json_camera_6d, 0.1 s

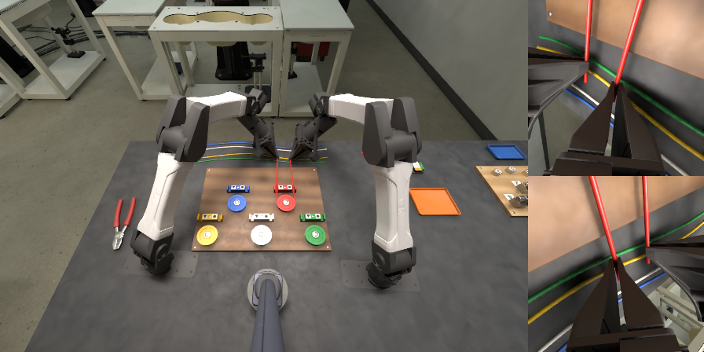R 102 -65 798, -59 48 65, -81 -37 -46, 6. L 44 -72 802, 60 52 61, -80 34 49, 6. Camera 636, 0 -59 -81
{"right": {"position": [0.102, -0.065, 0.798], "rotation": [-0.017, 0.799, -0.601, -0.807, -0.366, -0.464], "gripper": 0.006}, "left": {"position": [0.044, -0.072, 0.802], "rotation": [-0.046, 0.781, -0.623, -0.801, 0.344, 0.490], "gripper": 0.006}}

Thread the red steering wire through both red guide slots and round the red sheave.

{"right": {"position": [0.103, -0.074, 0.803], "rotation": [-0.023, 0.822, -0.569, -0.801, -0.355, -0.482], "gripper": 0.018}, "left": {"position": [0.043, -0.089, 0.807], "rotation": [-0.027, 0.811, -0.584, -0.791, 0.340, 0.509], "gripper": 0.018}}
